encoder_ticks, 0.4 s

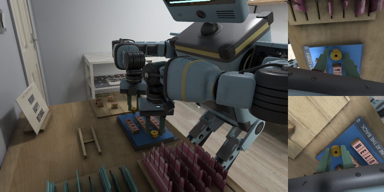R joints 122 25 -90 109 -90 90 -152, 452 -64 46, 0 0 -100, -83 55 0, 25. L joints 126 35 -95 113 91 -87 148, 463 131 43, 1 2 -100, 94 -34 1, 36. Torso joints 331. Base. Camera 752 587 398, -44 -82 -38, -89 46 3
3434,2335,1027,3294,1019,3074,317,25,3486,2451,962,3336,3084,1063,3727,36,331,0,0,2048

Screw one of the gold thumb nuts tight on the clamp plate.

3430,2334,1024,3293,1014,3071,317,14,3486,2451,961,3336,3084,1063,3727,12,331,0,0,2048
